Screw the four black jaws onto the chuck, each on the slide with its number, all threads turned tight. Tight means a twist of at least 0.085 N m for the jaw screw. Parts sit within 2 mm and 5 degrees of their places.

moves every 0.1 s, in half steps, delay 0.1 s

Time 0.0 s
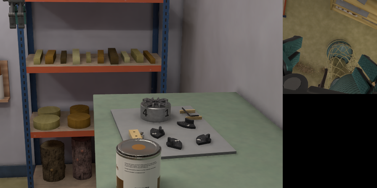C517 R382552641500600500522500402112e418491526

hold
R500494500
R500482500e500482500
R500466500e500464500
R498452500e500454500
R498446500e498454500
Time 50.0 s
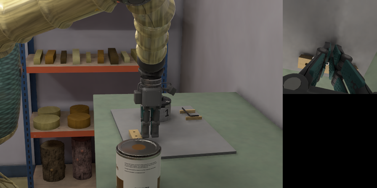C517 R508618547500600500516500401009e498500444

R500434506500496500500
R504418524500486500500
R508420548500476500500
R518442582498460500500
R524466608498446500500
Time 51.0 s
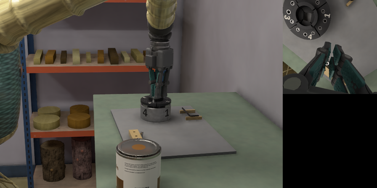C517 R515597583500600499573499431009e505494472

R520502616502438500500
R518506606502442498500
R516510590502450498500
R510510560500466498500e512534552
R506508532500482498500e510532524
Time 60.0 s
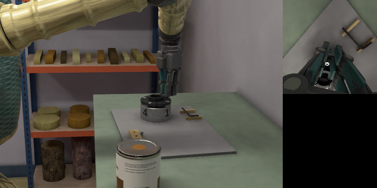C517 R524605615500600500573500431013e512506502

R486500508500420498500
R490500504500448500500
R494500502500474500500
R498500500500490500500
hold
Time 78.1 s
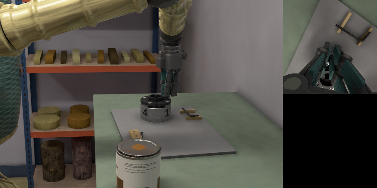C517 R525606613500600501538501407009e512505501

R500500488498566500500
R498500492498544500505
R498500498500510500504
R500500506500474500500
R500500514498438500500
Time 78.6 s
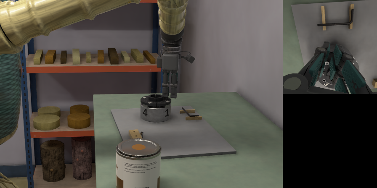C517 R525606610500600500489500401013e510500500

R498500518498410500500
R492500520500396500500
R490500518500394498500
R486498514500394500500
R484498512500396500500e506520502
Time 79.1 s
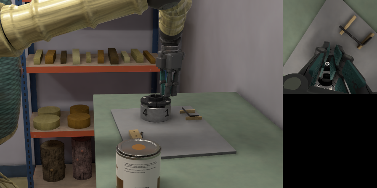C517 R524606614500600500564500423013e513508501

R484500508500406500500e504514500
R486500506500430500500
R492500502500462500494
R500500500500502500500
R506500498500536500500
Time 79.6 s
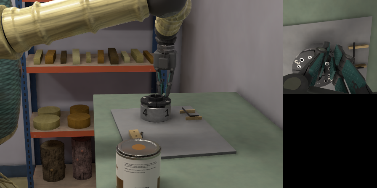C517 R521605616500600500599500484010e514512502

R512500496500566500500
R514500492500586500500
R514500490500592500500
R512500488500592500500
R510500486500592500500
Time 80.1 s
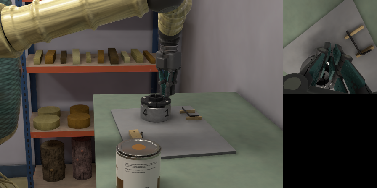C517 R524605615500600500572500430009e513508501

R506500484500592498500
R502500484500586498500
R500500486500574500500
R498500490498554500500e492476504
R498500496498526500504e494484506
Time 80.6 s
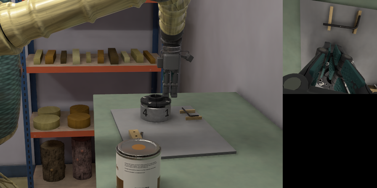C517 R526606611500600501500501400009e511502500

R498500504498488500500
R498500510500452500500
R500500516500420500500
R496500518498400500500
R492500518498392500500
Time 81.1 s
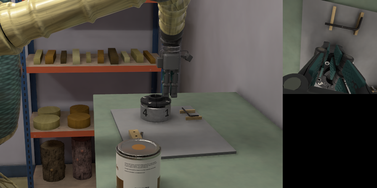C517 R525605612500600500521500402013e511503501

R486500518500392500500
R484500514500394500500
R484500510500400500500
R486500506500422500500
R490500502500448500500
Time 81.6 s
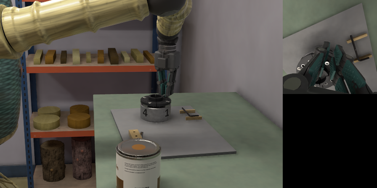C517 R522605616500600500593500463013e514512501

R494500502500472500500
hold
hold
hold
hold
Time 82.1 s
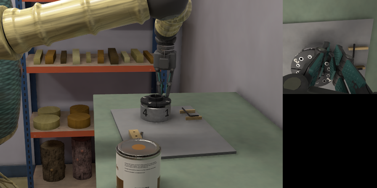C517 R521606616500600500599500488013e514513501

R502498500500518500494e496486502
R506498498500538500500
R510498496500562500500
R514500492500582500500
R514500490500590500500
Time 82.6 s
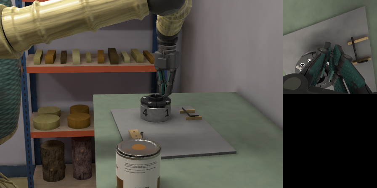C517 R523606616500600500589500454008e514510502

R512500488500592500500
R510500486500592500500
R506500484500592498500
R504500484498588498500
R500500486498578500500
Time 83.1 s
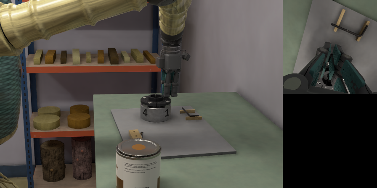C517 R525606612500600501523501403008e512505500

R498500488500558500500
R498500494500532500504
R498500502498494500500
R498500508498460500500
R500500514500426500500
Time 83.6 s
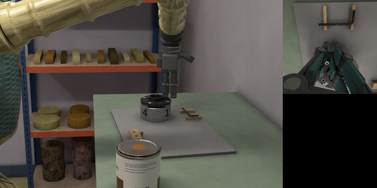C517 R525606610500600500496500400012e511501500

R498500518500402500500e510528506
R492500518500394500500e508524510
R486498518500392500500
R484500516500394500500
R484500512500396498500
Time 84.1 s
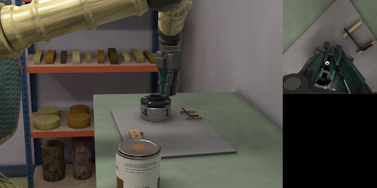C517 R523605615500600500577501436012e513508501

R486500506500416498500
R490500504500442500495
R494498502500480500500
R502500500500516500500
R508500498500550500500
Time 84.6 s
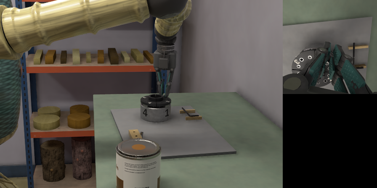C517 R521605616500600500598500481009e514512501

R512500494500576500500
R514500492500588500497
R512500488500592500500
R510500486500594500500
R508500484500594500500
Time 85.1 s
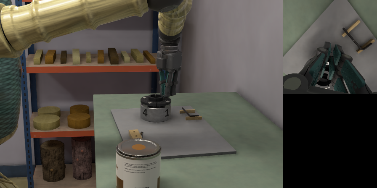C517 R524606614500600500560500420009e513508501

R504500484500588500500e490468500
R502500484500582500500
R500500488498566500500
R498500492498544500505
R498500498500510500504
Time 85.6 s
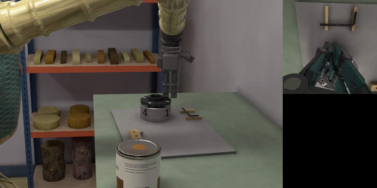C517 R525606610500600500492500400009e511501500

R500500506500474500500
R500498512498438500500
R498498518498410500500
R492500520500396500500
R490500518500394500500
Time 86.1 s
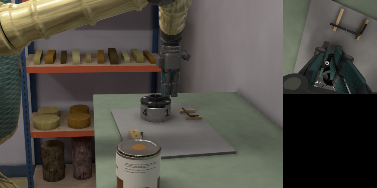C517 R525605613500600500538500408013e512505501

R486500514500394500500
R484500512500396500500
R484502510500406500500
R488500506500430498500
R492500502500462500494
